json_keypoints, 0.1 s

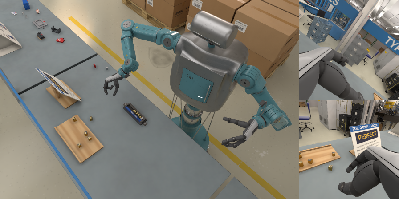R 446 -400 157, 50 23 -83, 42 -91 0, 17, tips 15 24 124, 15 70 125, 6 43 74. L 416 281 384, 39 -89 -25, -90 -42 8, 96, tips 15 12 123, 21 -106 124, 4 -106 125. Base. Camera 1039 290 1251, -51 -34 -79, -59 80 3
{"right": {"points": [385.1, -427.7, 256.8, 437.7, -383.0, 156.9, 453.4, -416.9, 157.0], "thumb": [14.6, 24.1, 124.2], "index": [15.1, 69.8, 125.4], "middle": [6.5, 43.3, 74.3]}, "left": {"points": [369.6, 387.3, 413.4, 363.9, 256.5, 388.3, 468.9, 305.1, 379.4], "thumb": [15.1, 11.9, 123.1], "index": [21.2, -105.6, 124.3], "middle": [4.1, -106.1, 125.3]}, "base": [0.0, 0.0, 0.000]}

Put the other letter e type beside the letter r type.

{"right": {"points": [418.2, -434.7, 257.4, 449.5, -388.6, 149.4, 471.6, -418.9, 149.4], "thumb": [14.7, 24.0, 124.2], "index": [15.0, 69.8, 125.3], "middle": [6.5, 43.3, 74.4]}, "left": {"points": [369.9, 387.1, 413.4, 364.2, 256.4, 388.2, 469.1, 305.0, 379.4]}, "base": [-0.1, -0.2, 0.000]}
